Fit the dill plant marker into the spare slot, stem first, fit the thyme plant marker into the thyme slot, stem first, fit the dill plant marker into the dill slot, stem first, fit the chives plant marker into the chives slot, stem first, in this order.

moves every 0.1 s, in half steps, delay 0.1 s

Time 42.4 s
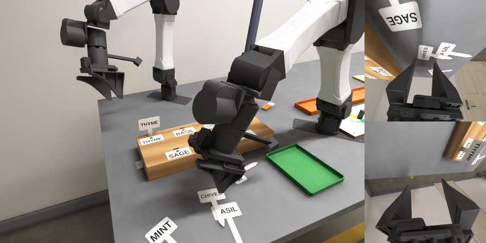C532 R442578409500588452572467439075 L516599334460592492521501402043

L493518503499500503500
L493528503499498503500
L494536502
L494534500
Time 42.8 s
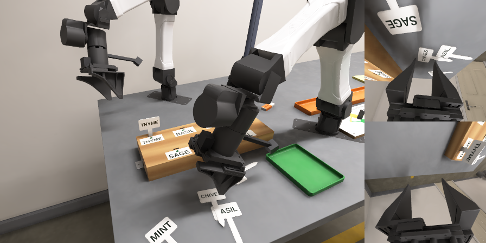C532 R443578409500588452572467439075 L516601335461592493521501402043

L493530499498498501500
L492524497
L494522496498498501500
L497522499500498500500
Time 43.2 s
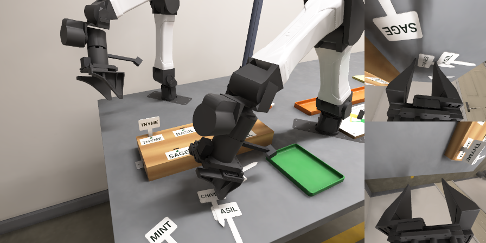C532 R443578409500588452572467439075 L516606336461592493521501402043

L498520501
hold
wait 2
L497512499500498500460
L497512499500498500460
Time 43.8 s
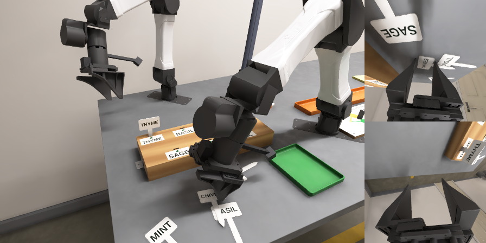C532 R442578409500588452572467439075 L516607336461592493521501402043

L498512496497498499461
hold
hold
L505512496498498496500
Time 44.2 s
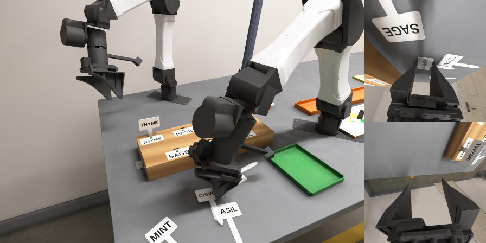C532 R443578409500588452572467439075 L515607336460591493521502402034

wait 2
L512500502501498493500
L518488506
L518470506
L514456503
L504446498499500498500
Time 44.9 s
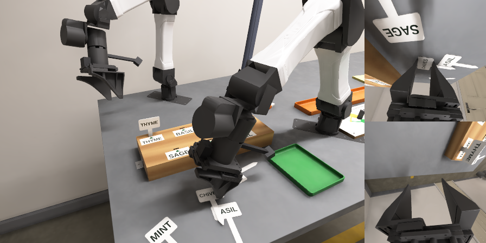C532 R442578409500588452572467439075 L516606336461592493521502402034

L501452497498500501500
L503466501
hold
hold
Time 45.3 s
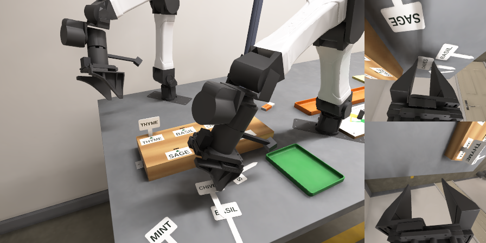C532 R443578409500588452572467439075 L516599336460591493522501402034

hold
R517492499496492502500 L504484535518496501500
R539484499492482506500 L502472568537492506500
R571470499484468513500 L503448601555488512500
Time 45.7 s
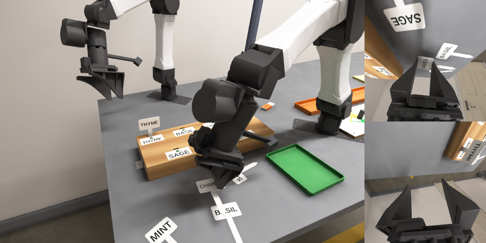C532 R443578409501588452573467440075 L516598336460592493521502402034

R601456497477456518500 L502428625570484516500
R621446493472448522500 L499412639578482521500
R629440492469444524500 L496404647584482524500
R628436490468442526500 L493396648586482525500
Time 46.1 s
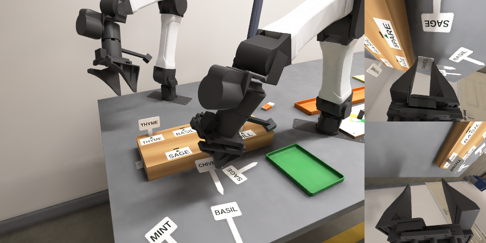C532 R455572408502583445585469457075 L516590349454588512525526407034

R625432487468444528500 L489388645588482524500
R622432486467444531500 L486382638587482527500
R621432484466446532500 L485382630586482525500
R626428480463448531500 L491390623580484525500
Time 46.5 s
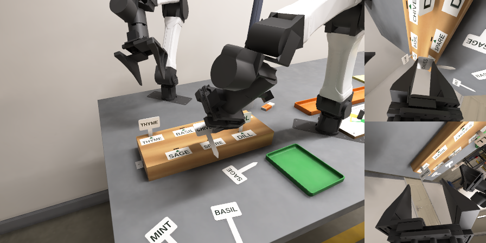C532 R477562407513574434597476492075 L516577368443573538527560425034

R631426476460448528500 L498404616572488522500
R627438471464452522500 L505424600559492517500
R615456469469458515500 L507444579544496512500
R584482467479472511500 L501460549
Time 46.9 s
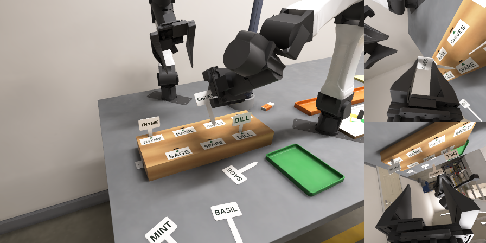C532 R499553405528565429595490528075 L518565385435552555526584452034

R554502469488486507500 L496474528
R526506474 L494482511509498505500
R509506481
hold
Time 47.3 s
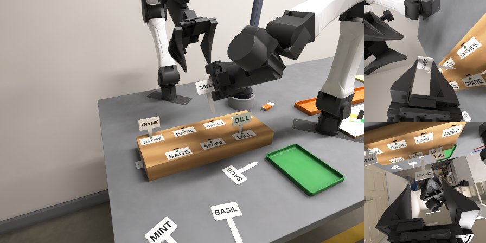C532 R511552402535562429591497542075 L518561392433544560524589462034

hold
hold
R500496494498502501500
hold
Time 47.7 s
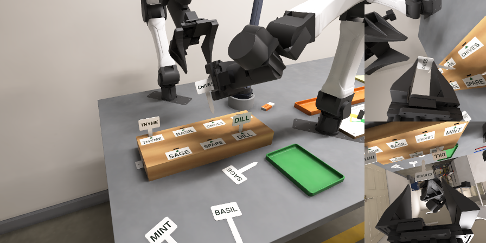C532 R511552401534561428591498541075 L518561392432543560524589462034

hold
R507492480492500497500
R512492467487498495500
R514500455486496493500
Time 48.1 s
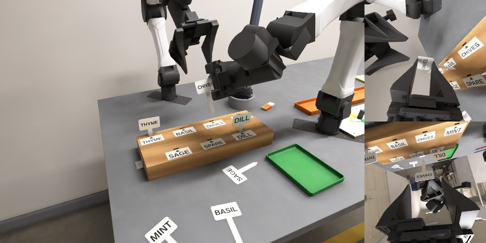C532 R511553401534561428591498541075 L518561392432543560524590462034

R513510449486496493500
R515516448
R519518451
R523518456
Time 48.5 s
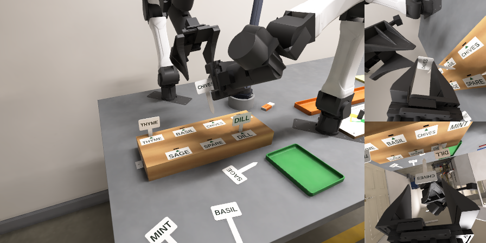C532 R512556395535558427591497541075 L518561392432543560524590463034

R522518460
R518518466495498498500
R514516472497498499500
R510508478
